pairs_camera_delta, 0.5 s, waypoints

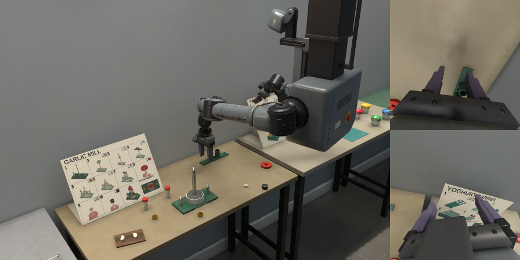R 364 -199 2206, -24 21 95, 56 -77 31, 94. L 58 136 2096, 4 91 42, -68 -29 67, 50. Base. Camera 1919, -4 -90 -43

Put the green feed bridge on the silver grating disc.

R: position x=+1 y=+0 z=+0 rotation rx=+0.0 ry=+0.2 rz=-0.1 | L: position x=+1 y=+0 z=+0 rotation rx=+0.1 ry=+0.0 rz=+0.0 | base forward=+41 left=+30 turn_left=-6.3
